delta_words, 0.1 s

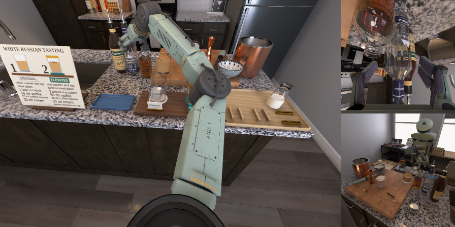R -203 243 754, -52 60 61, -77 0 -64, 98. Base. Head 5 45. Camera 428, 0 71 71, 100 0 0

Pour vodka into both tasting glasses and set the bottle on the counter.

R left 15 down 18 away 18 tipaway 0 B500500500
